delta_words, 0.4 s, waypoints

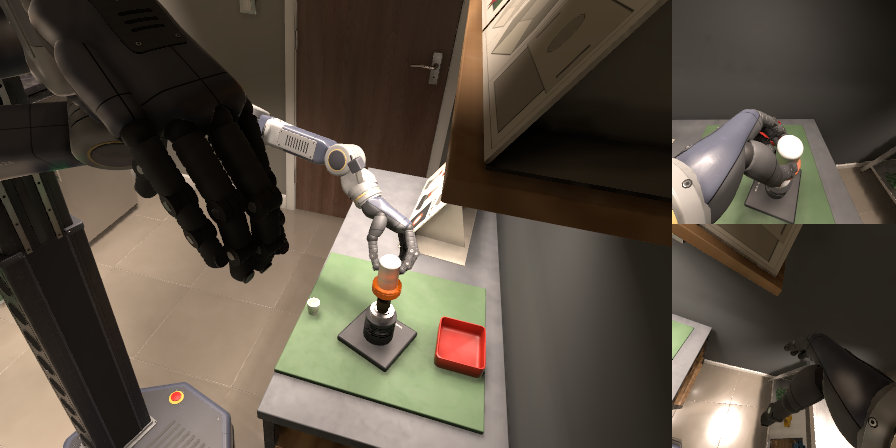R -81 171 244, 0 100 0, 84 0 -54, 96, tips 15 -12 123, 21 106 124, 4 106 125, -13 107 122, -28 104 102. L 138 549 630, -9 71 -70, -99 0 12, 34, tips 15 -23 124, 22 -72 125, 4 -71 125, -12 -66 121, -28 -68 109. Base. Camera 1592, 4 59 81, 100 -6 0

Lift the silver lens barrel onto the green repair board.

R right 0 tipaway 0 L right 34 down 24 away 109 tipaway 2 ccw 7 close 15t503473492i499517495m500509497r500500500l500500500 B500500500
